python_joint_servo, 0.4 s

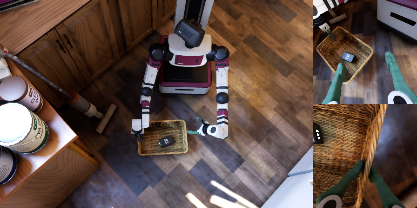R joints 38 18 62 19 -90 0, 555 -332 101, 17 1 -99, 5 -100 0, 7. L joints 66 14 31 -125 113 -109, 516 49 284, -36 -55 -75, -83 55 -1, 100. Torso joints 51. Camera 1020 -202 2190, -32 0 -95, -2 100 1
right.servo_j([0.666, 0.322, 1.078, 0.327, -1.568, -0.007])
right.gripper.move(0.007)
left.servo_j([1.153, 0.245, 0.545, -2.181, 1.969, -1.898])
left.gripper.move(0.100)
torso.move(0.051)

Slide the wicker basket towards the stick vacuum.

right.servo_j([0.633, 0.438, 1.065, 0.400, -1.551, 0.067])
right.gripper.move(0.000)
left.servo_j([1.151, 0.245, 0.549, -2.180, 1.970, -1.897])
